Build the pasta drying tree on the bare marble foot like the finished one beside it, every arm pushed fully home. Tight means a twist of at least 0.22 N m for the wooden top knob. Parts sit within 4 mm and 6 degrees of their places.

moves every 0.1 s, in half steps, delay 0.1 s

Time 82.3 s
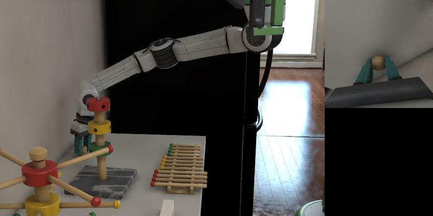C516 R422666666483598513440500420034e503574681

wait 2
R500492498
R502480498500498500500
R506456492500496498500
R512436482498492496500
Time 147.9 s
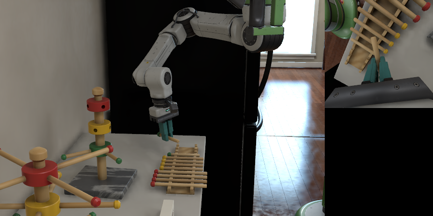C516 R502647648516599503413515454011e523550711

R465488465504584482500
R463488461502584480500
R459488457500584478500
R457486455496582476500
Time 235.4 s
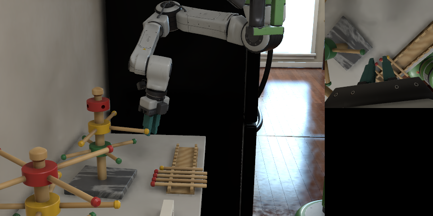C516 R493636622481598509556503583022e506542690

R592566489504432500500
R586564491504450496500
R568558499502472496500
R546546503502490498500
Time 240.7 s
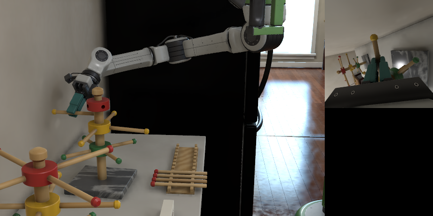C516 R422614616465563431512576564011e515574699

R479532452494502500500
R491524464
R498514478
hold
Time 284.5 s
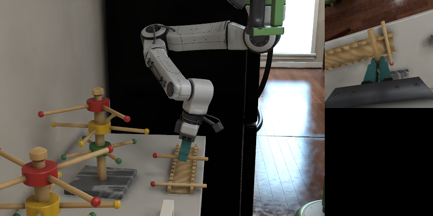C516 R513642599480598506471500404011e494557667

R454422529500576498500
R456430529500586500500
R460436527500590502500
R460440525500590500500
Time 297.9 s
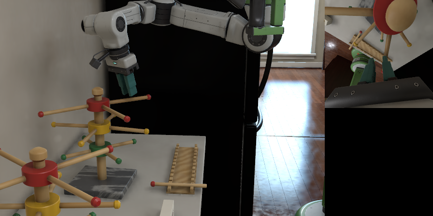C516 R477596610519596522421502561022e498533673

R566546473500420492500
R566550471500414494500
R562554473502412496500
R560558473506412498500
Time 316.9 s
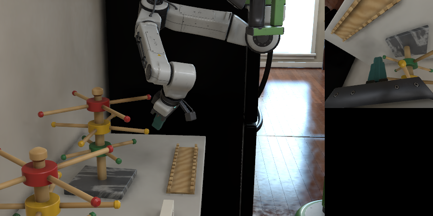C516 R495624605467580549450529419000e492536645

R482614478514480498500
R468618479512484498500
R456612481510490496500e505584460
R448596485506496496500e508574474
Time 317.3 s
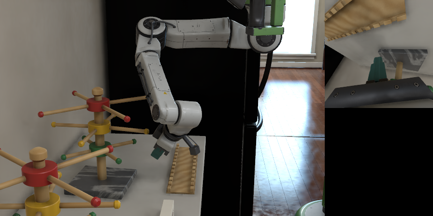C516 R491651600459575552464540416000e491557628

R446574491502498498500e506550488
R454548493e504530494
R470524496500500500500e502516500
R486510498
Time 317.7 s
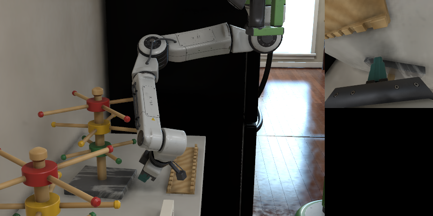C516 R481664599460574554466542416000e492564626

hold
hold
hold
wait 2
R496500500
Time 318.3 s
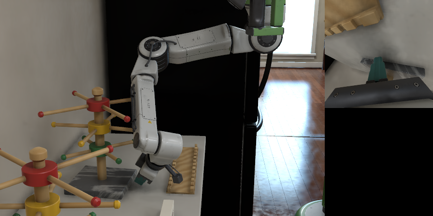C516 R479666598460574554466542416000e492566626

R490500502
R484500504
R482498504
R480498504
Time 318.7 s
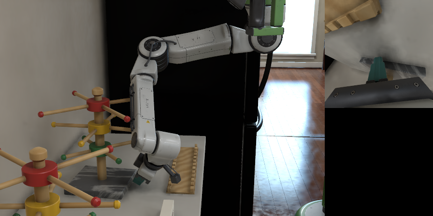C516 R477666599460574554466542416000e492565627

R482496504
R480496504
R474496506
R466496507
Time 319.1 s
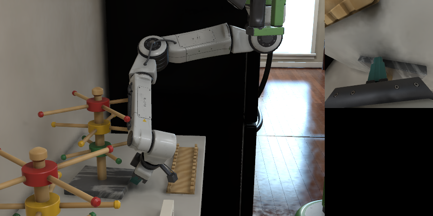C516 R475666599461575554466543416000e492565627

R468496508
R470496508
R470496508
R470496508
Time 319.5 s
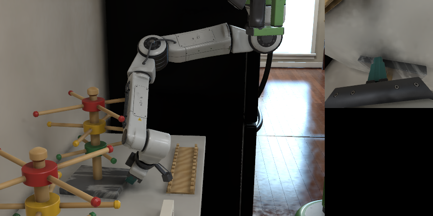C516 R471666600461575554466543416000e492565628

R472496508
R476496506
R480496506
hold
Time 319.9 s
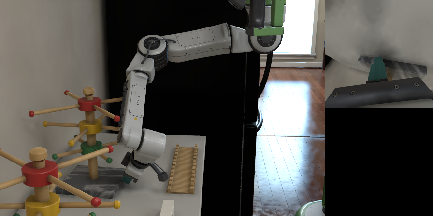C516 R468666600461575554466543416000e492565629

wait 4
R494496504
R504494502
R524488496
R544484487
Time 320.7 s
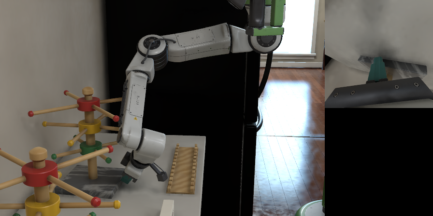C516 R468665601460574554466542416000e492564629

R554470487498498500500
R552454493498496500500
R546434503496496500500
R544420513494496498540e493440538
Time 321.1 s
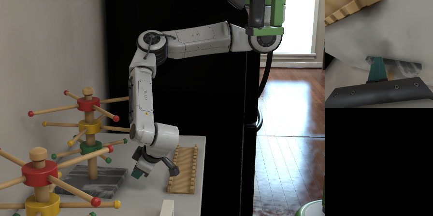C516 R478659599459575552467541415000e491559628

R540402527492500494540
R537394541490506490500
R535392551486516486500
R533392559482522480540
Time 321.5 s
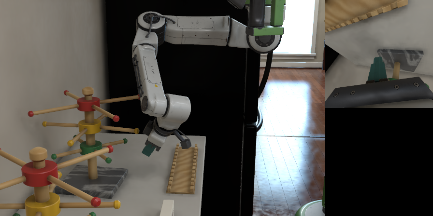C516 R488637605463580547468536412007e491539645

R529390558478522474540
R525388552472520474540e552430645
R519386546468512475537e568444651
R515386544464506477500e576484655
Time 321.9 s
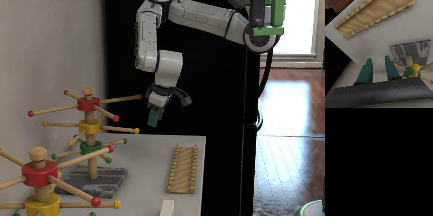C516 R494613616484592535460526412043e502524675

R513388544460502479500e586508651
R511396546458500483500
R511412542468500489500
R509430534478500492500
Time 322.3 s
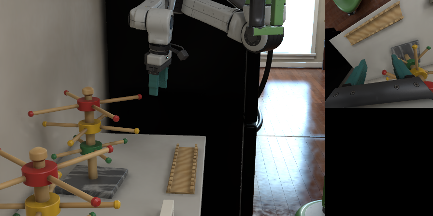C516 R496593624496599511462508408066e516525698

R506456522488500496500
R502476514
R500490504
hold
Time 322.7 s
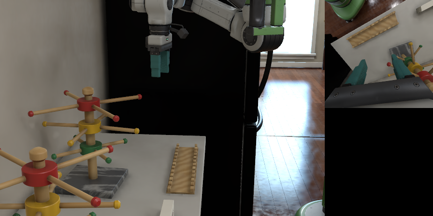C516 R498583630499600500462500407066e526524708

hold
hold
hold
hold
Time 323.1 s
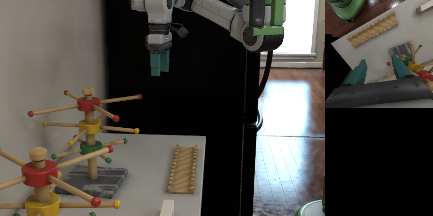C516 R498582630500600500462500407066e526524708

hold
hold
hold
hold
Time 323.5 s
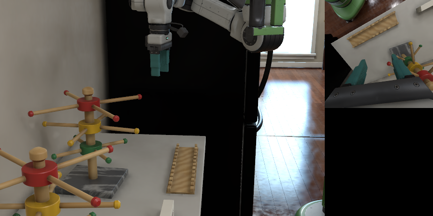C516 R498582630500600500462500407066e526524707

done
